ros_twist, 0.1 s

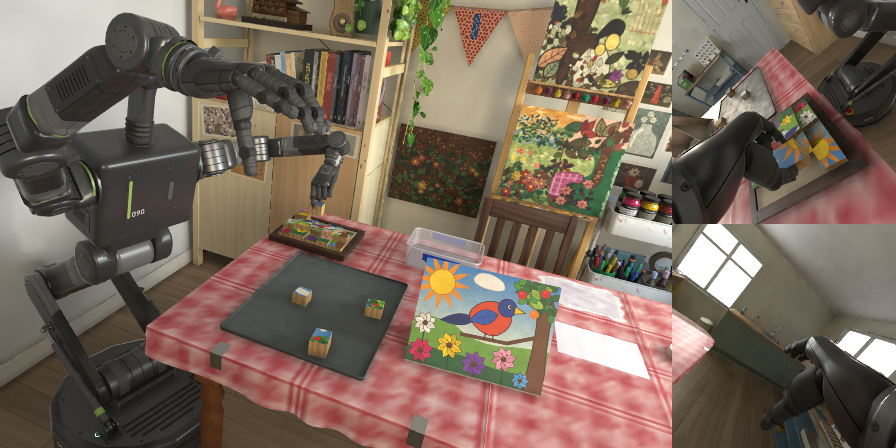R 749 -242 551, 63 8 -77, 76 15 63, 96, tips 15 -12 123, 21 106 124, 4 106 125, -13 107 122, -28 104 102. L 239 555 103, 0 -1 -100, -25 97 -1, 20, tips 16 -23 124, 16 -71 125, 7 -45 62, -10 -42 56, -22 -42 51. Base. Camera 1106 -657 702, -49 77 -41, 80 58 12

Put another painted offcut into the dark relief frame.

right_twist: {linear: {x: 0.000, y: 0.000, z: 0.000}, angular: {x: 0.00, y: 0.00, z: 0.00}}
right_gripper: {position: 0.096}
right_thumb: {thumb_x: 0.000, thumb_y: 0.000, thumb_z: 0.000}
right_index: {index_x: 0.000, index_y: 0.000, index_z: 0.000}
right_middle: {middle_x: 0.000, middle_y: 0.000, middle_z: 0.000}
right_ring: {ring_x: 0.000, ring_y: 0.000, ring_z: 0.000}
right_little: {little_x: 0.000, little_y: 0.000, little_z: 0.000}
left_twist: {linear: {x: -0.021, y: 0.024, z: -0.028}, angular: {x: 0.00, y: 0.00, z: 0.00}}
left_gripper: {position: 0.005}
left_thumb: {thumb_x: 0.000, thumb_y: 0.000, thumb_z: 0.000}
left_index: {index_x: 0.000, index_y: 0.000, index_z: 0.000}
left_middle: {middle_x: 0.000, middle_y: 0.000, middle_z: 0.000}
left_ring: {ring_x: 0.000, ring_y: 0.000, ring_z: 0.000}
left_little: {little_x: 0.000, little_y: 0.000, little_z: 0.000}
cmd_vel: {linear: {x: 0.000, y: 0.000}, angular: {z: 0.00}}
